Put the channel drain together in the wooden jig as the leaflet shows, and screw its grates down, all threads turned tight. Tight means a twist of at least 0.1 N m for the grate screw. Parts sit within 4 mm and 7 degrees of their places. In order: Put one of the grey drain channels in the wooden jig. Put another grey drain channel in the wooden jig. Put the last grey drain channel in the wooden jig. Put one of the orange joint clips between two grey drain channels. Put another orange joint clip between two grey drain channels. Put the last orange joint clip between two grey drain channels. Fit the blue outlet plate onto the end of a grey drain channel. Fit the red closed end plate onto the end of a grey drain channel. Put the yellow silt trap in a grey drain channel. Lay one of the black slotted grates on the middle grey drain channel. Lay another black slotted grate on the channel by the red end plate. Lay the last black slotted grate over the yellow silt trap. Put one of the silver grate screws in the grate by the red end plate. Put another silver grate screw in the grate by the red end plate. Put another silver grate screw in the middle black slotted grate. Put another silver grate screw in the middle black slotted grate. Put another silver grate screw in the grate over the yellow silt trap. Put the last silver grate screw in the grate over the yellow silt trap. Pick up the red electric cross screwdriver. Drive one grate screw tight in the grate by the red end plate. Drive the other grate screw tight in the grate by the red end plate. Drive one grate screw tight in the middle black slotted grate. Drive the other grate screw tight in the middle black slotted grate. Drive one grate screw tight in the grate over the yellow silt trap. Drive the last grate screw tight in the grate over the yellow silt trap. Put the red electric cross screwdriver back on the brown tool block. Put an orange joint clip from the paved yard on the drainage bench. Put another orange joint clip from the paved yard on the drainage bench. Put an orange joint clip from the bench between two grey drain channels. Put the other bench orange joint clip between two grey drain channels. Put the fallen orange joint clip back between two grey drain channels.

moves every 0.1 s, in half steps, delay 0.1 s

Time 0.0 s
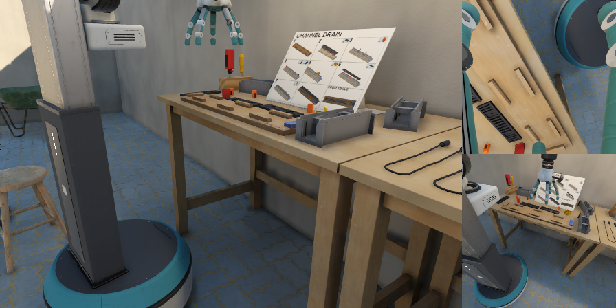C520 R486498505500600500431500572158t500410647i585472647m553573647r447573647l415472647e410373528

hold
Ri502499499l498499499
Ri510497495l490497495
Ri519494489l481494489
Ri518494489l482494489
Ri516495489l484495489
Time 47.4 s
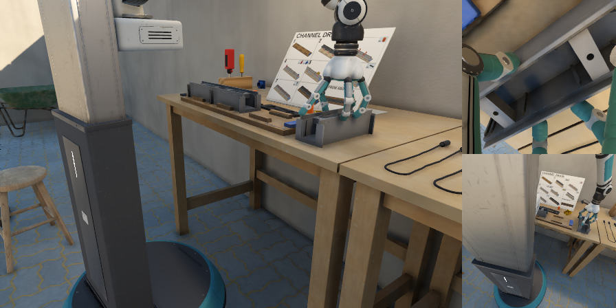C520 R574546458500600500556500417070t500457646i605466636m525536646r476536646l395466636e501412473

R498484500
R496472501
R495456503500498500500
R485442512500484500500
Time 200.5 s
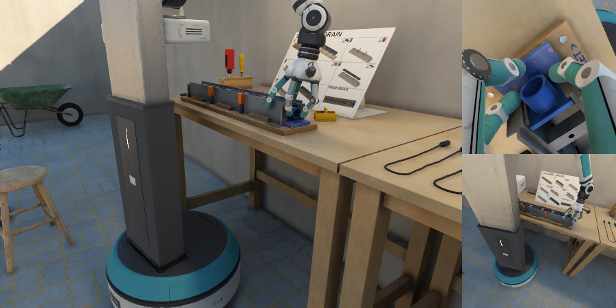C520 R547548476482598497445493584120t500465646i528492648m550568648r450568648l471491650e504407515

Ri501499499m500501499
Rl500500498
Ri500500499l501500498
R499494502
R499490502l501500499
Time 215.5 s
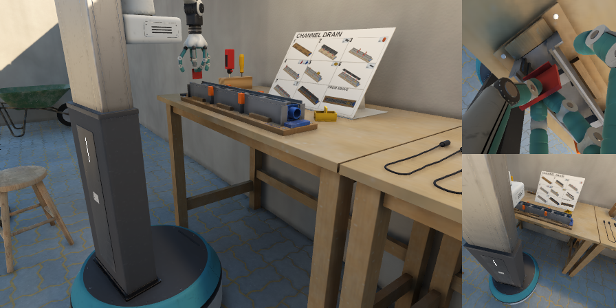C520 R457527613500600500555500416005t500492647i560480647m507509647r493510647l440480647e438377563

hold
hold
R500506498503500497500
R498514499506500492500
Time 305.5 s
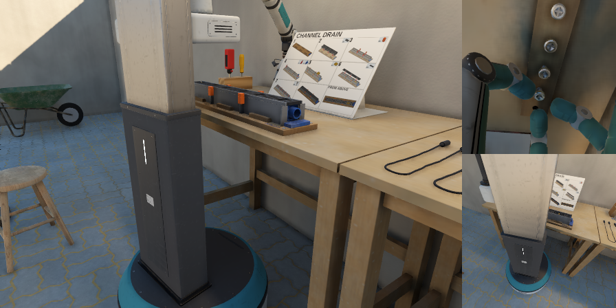C520 R569557659500600500597500475022t500481632i613463629m512516633r488516633l387463629e520438588

hold
hold
Rt500501500m499498500r501498500
Rt500505500m497496500r503496500
Rm497496500
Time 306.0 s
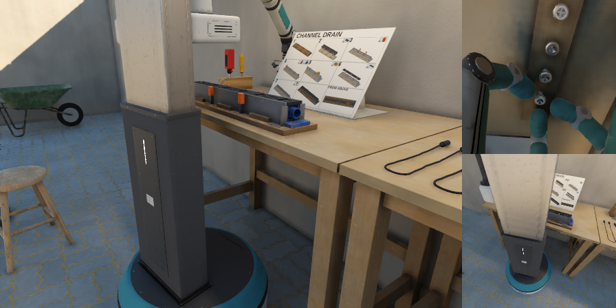C520 R569557659500600500597500475019t500482632i613463629m511514633r489514633l387463629e520438588

Rt500505500m497496499r504496499
Rt500505500m497496499r504496499
Rt500505500m497496500r503496500
Rt500505500m497496500r503496500
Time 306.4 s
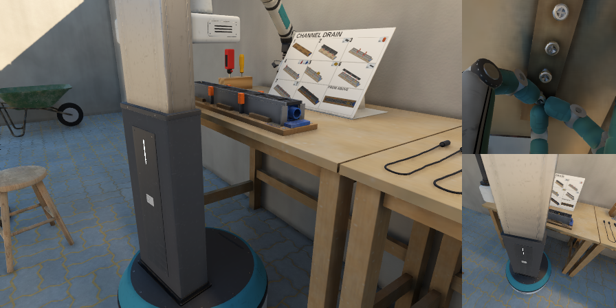C520 R569557659500600500597500475007t500489633i613463629m507510633r493510633l387463629e520438588

Rt500501500m499500500r500499500
Rt500502498i499500501m499499498r501498498l501501501
Rt500503496i497501503m498497496r502497496l504501504
Rt500503497i495502505m498497497l506502505
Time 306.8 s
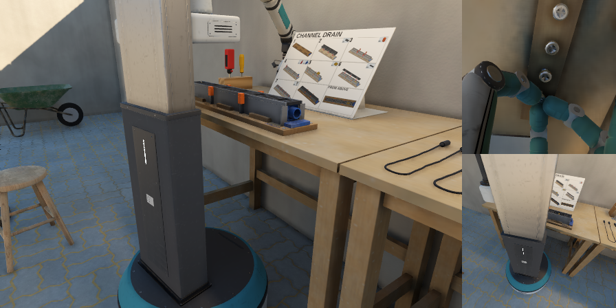C520 R569557659500600500597500475005t500490632i612463630m507509632r493508632l388464630e520438588

Rt500503498i495502505m497497498r503498498l506502505
Rt500504498i494502505r503498498l506502505
Ri494502505m496497498r504497498l506502505
Rt500505497i495501504m496496497r504497497l506502505
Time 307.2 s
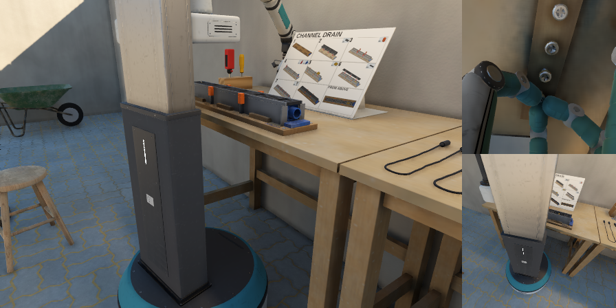C520 R569557659500600500597500475005t500490632i604466637m507509632r493508632l395466636e520438588

Rt500505496i497501502l506502504
R501496498
R501494498i498501501m496496496
R500488498i497501502l504501502
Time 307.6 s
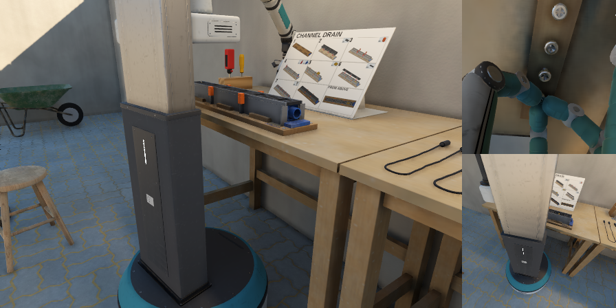C520 R569557659500600500597500475005t500490632i601467639m507509633r493508632l401468640e520438588

R499482496i495502503l505502503
R499480496i495502503r505497497l506502503
R499478496
R500464498i496501502l504501502
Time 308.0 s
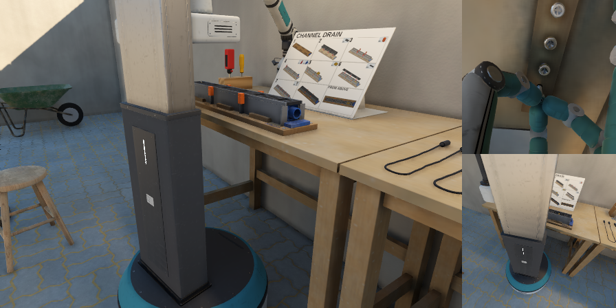C520 R569553659500600501597500475005t500490632i596469642m507509633r493508633l407470643e520435588

R497448495l504501502
R477434483i497501502
R453426469i497501501r505497496
R427438450
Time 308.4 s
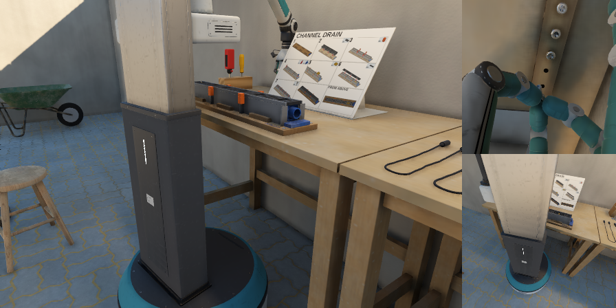C520 R564540656500600501597500475005t500490632i592470644m507509633r493508633l411471645e516420584

R412458438498500500500
R404480432i498501501
R402496430498502500500
R407508433498504500500
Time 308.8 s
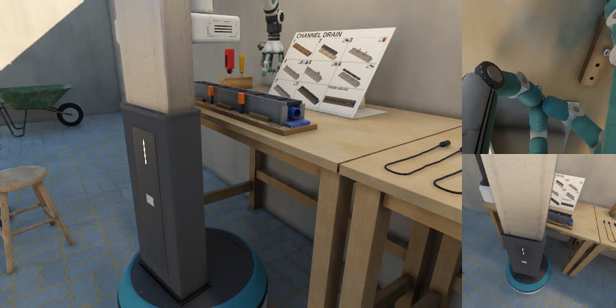C520 R543534642501600500597499474005t500490632i589471645m507509633r493508633l411471645e506401578

R418512438
R438510452500502502500
R460506465500502502500
R481502482
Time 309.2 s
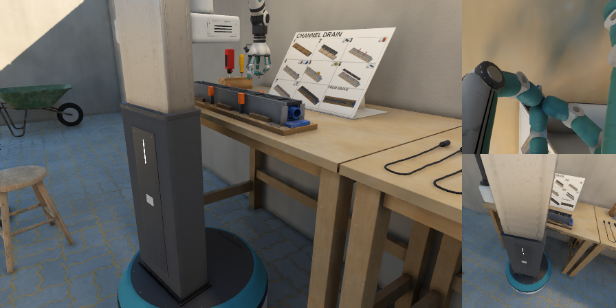C520 R529537632500600500596500472005t500490632i589471645m507509633r493508633l411471645e500394575

R494500493
hold
hold
B499500500
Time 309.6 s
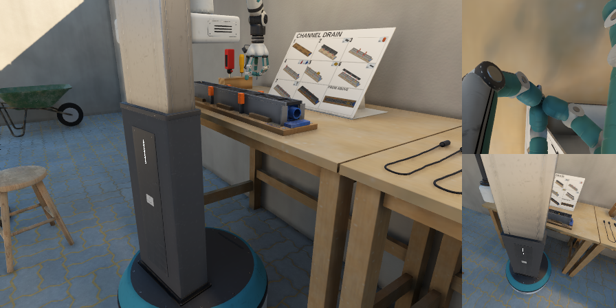C520 R528537631500600500596500472005t500490632i589471645m507509633r493508633l411471645e500394575

B491497500
B476492500
B463487500
B459485500
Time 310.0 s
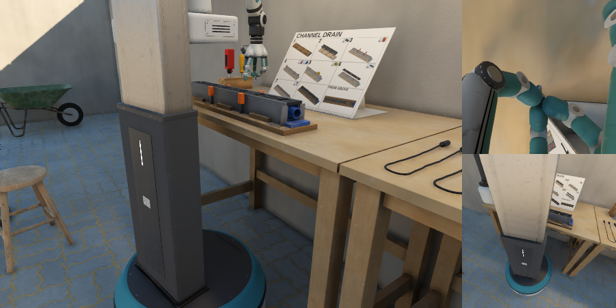C520 R525538625500600500596500472005t500490632i589471645m507509633r493508633l411471645e497393571

B464487500
B476492500
hold
hold
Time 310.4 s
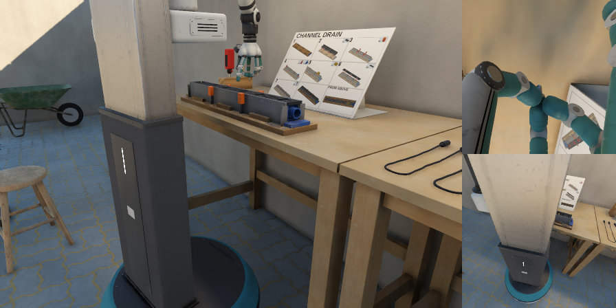C520 R518536611500600500596500472005t500490632i589471645m507509633r493508633l411471645e490394556

Rt500505497r506498496
hold
hold
hold
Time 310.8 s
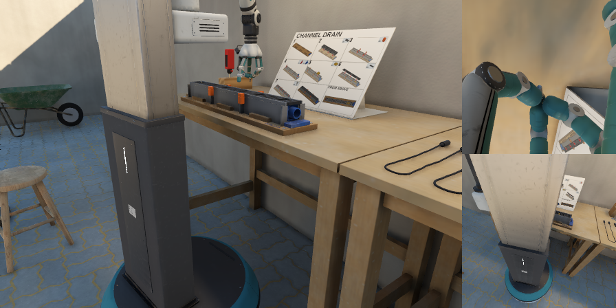C520 R519537613500600500596500472005t500491633i589471645m507509633r494509633l411471645e490394556

hold
hold
R486488485
R467476467
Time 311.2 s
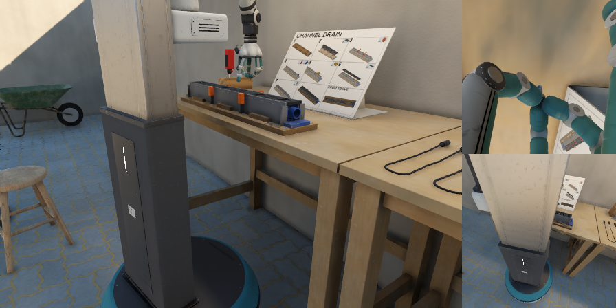C520 R518536611500600500596500472005t500491633i589471645m507509633r494509633l411471645e489392555

R446462450500498500500
R431454439
R418456430
R415462425
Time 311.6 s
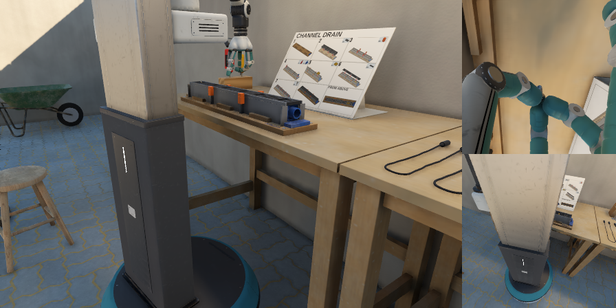C520 R503528599500600500596500473005t500491633i589471645m507509633r494509633l411471645e480381545

R413474425
R413490427500502500500
R425518434499504502500
R441540447
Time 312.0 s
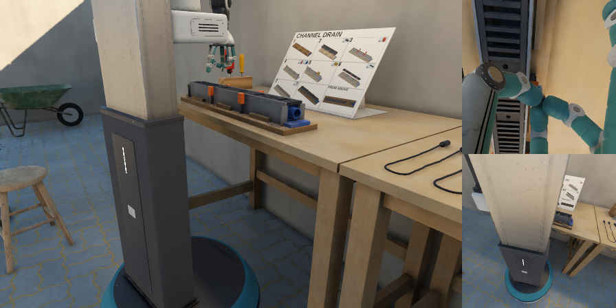C520 R484526584500600500596500472005t500491633i589471645m507509633r494509633l411471645e471374536

R464548466
R483540484500500500500
R494522493
hold
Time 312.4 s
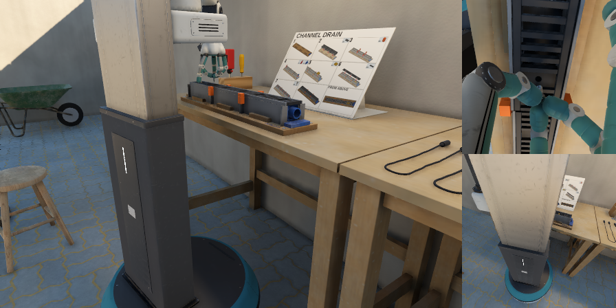C520 R479535580500600500596500471005t500491633i589471645m507509633r494509633l411471645e470377542

hold
R501498498
hold
hold
Rm494496496r507498496
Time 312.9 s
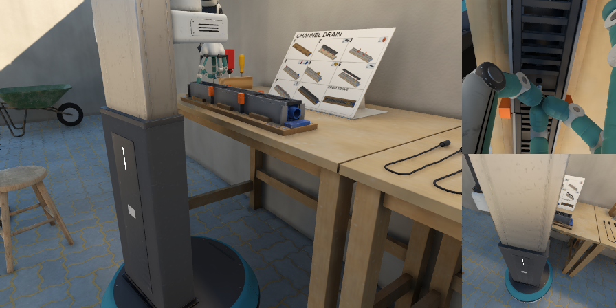C520 R479535580500600500596500471005t500491633i589471645m507509633r494509633l411471645e470377542

R500500500
hold
hold
hold
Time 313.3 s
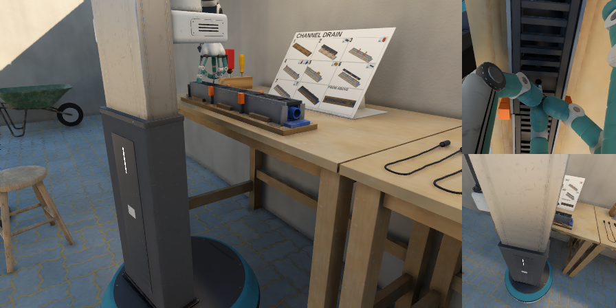C520 R479535580500600500596500471005t500491633i589471645m507509633r494509633l411471645e471378543

R501500496501500498500t500504497m496495496
R499504496501500496500
R499508496
R500510498
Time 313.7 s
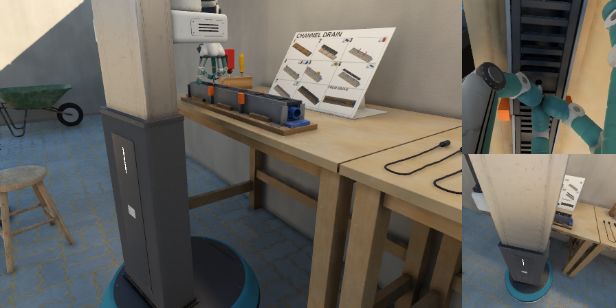C520 R479536580502600500596498472005t500491633i589471645m508509633r495510633l411471645e470378544

R501508498
R501506498
R500506498
R500504498
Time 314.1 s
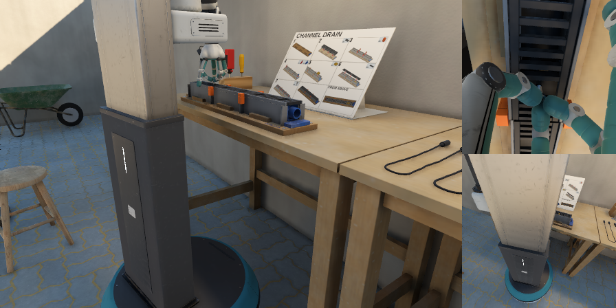C520 R479538580502600500596498471005t500491633i589471645m508509633r495510633l411471645e471379546

R501502498
R501502498r505496495
R501504498
R500504498
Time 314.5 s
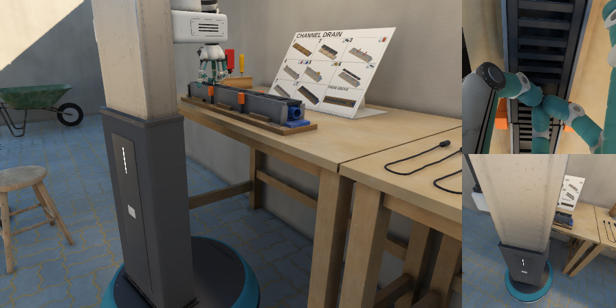C520 R479539580502600500596498471005t500491633i589471645m508509633r495510633l411471645e471380547

R500502498
hold
R501500498
hold
hold
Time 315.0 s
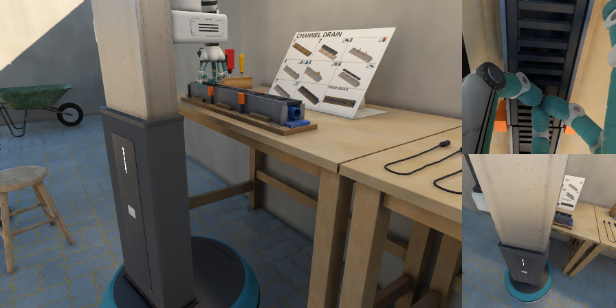C520 R479540580502600500596498471005t500491633i589471645m508509633r495510633l411471645e471381548

R500498498
hold
R500502498
R500506498
hold
R501502498r504495496
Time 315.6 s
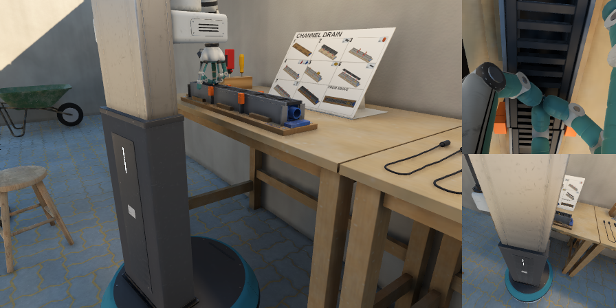C520 R479541580502600500596498471005t500491633i589471645m508509633r495510633l411471645e471381548

Rt500505497r502494497
R499500496
Rt500499502i524492484m498501501r500500501l476492484
Rt500502502m496498502r502497502
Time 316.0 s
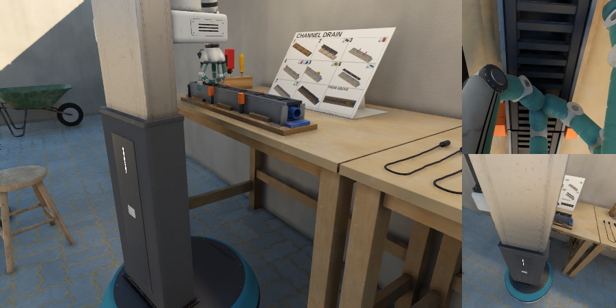C520 R479541580502600500596498471000t500494631i589471645m507506632r495506631l410471645e471382549

Rm495498502r503496503
Rt500500501m497499501r502499501
R500500498t500504497i501499498m496498497r503498497l498500498
Rt500507495i497501502m494497495r504496495l502501502
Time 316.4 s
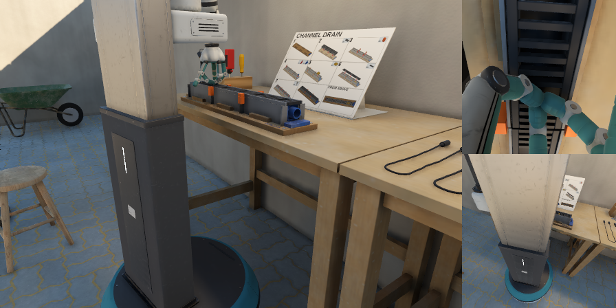C520 R479540580502600500596498471000t500493634i612464630m507505635r495505634l389464631e471381548

Rt500508494i494502505m494496494r505495494l506502505
Ri494502505r505495495l507502506
Ri494502505l507502505
Rt500505495m494496495
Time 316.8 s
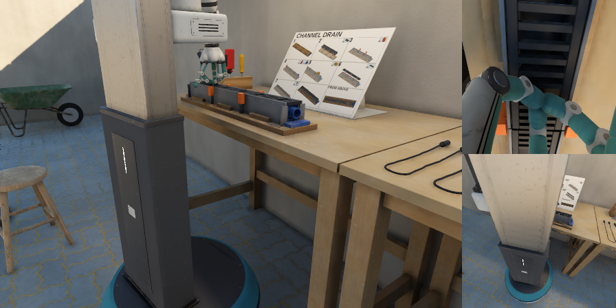C520 R479541580502600500596498471000t500495633i606465635m507505634r494506633l395466636e471381548

Rt500499497i501500500m498501497r501500497l499500499
R501502498t500489499i506498495m503508498r495508500l492497493
R501500498t500484500i508497493m506513499r492513502l490497491
Ri504498496m505511501r494510501l492497493
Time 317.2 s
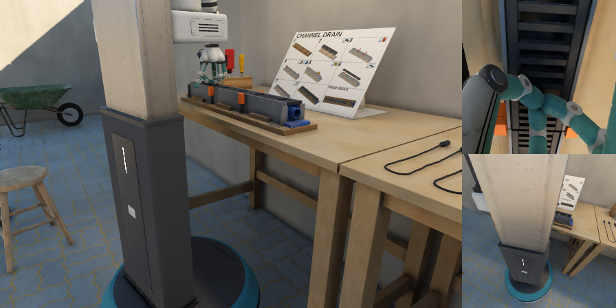C520 R479541580502600500596498472007t500489631i608465634m508509632r492509632l394465634e471381549

R499496496t500493501
R499494496i504499496r499502499
R500490498m501501500
R500486498
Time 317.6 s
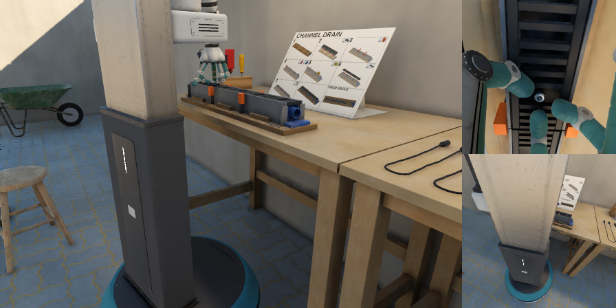C520 R479540580502600500596498471026t500479633i609464633m512517633r488517633l387463629e471381548

R500480498i502499498
R501476498500500502500
R501476496
R501478498500500502500i504499496
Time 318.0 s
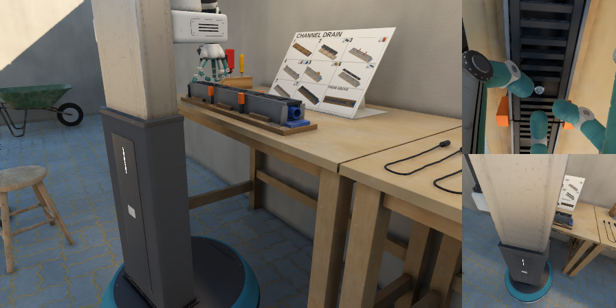C520 R479537580501600500596499472027t500478633i609464633m513518633r487517633l387463629e470379545

R500484498500500502500
R500490498
Ri502499498
R501498498
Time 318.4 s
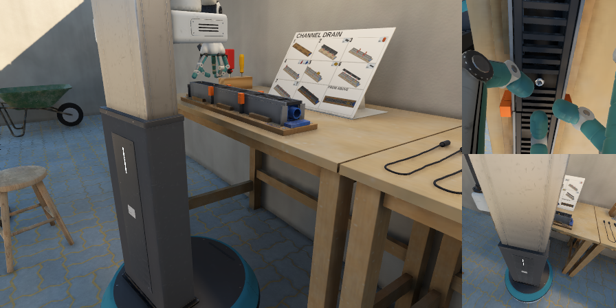C520 R479533580500600500596500471027t500478633i609464633m513518633r487517633l387463629e470377541

hold
Ri504499496
Rt500502500m499498500r501499500
R500496498t500502499i504499497m499498499r501498499l501501501
R500492498t500501500i504499496m500499500r500499500l500501500
R500488498t500501500m499499500r501499500
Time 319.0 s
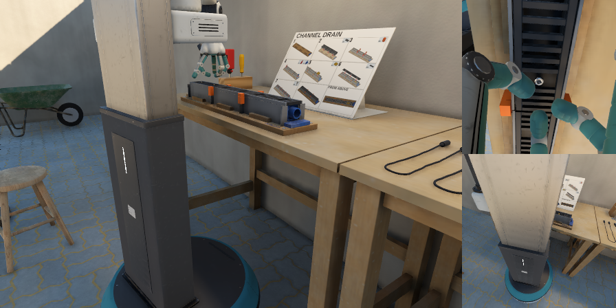C520 R479533580500600500596500471024t500480632i611464631m512516632r488516632l388464630e470376541

R501488496t500503499i500501500m498498499r502498499l502501502
Rt500501500i501500499m499500500r501500500l500499500
hold
Rt500499501l499499499
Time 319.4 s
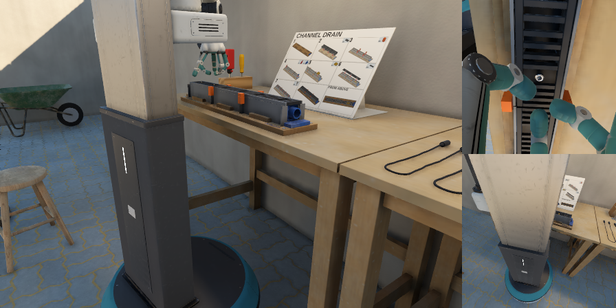C520 R479531580500600500596500471022t500481632i612464629m511516632r489516632l388463629e470375539

hold
B501502500
B504510500
B510523500
B516536500
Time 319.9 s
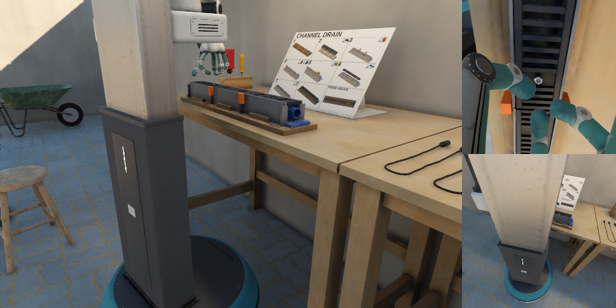C520 R478531584500600501596500471022t500481633i612464629m511516632r489516632l388463629e468375544

B521545500
B523550500
B523551500
B520546500
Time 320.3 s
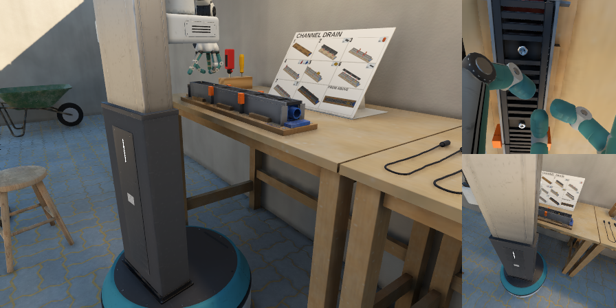C520 R469531607500600500596500471022t500481633i612464629m511516632r489516632l388463629e460375566

B516537500
B511525500
B505511500
hold
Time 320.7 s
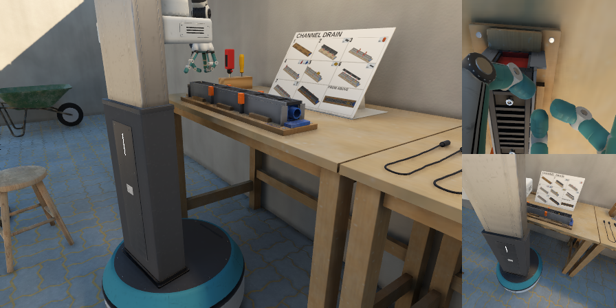C520 R465531619500600500596500472022t500481633i612464629m511516632r489516632l388463629e455375578

hold
hold
R497500505
hold
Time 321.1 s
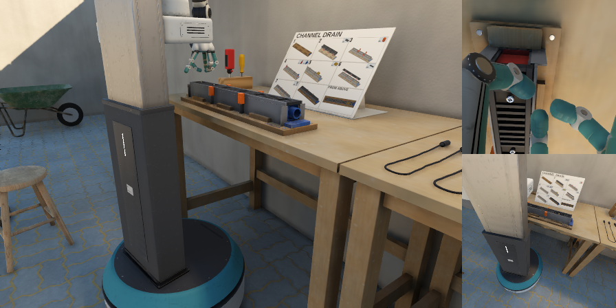C520 R465531618500600500596500471022t500481633i612464629m511516632r489516632l388463629e455375578

hold
hold
hold
hold
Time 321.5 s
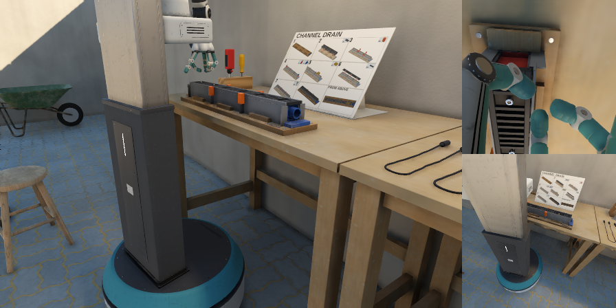C520 R465531619500600500596500471022t500481633i612464629m511516632r489516632l388463629e455375578

R520502507
R544506518
R570510530
R588512539
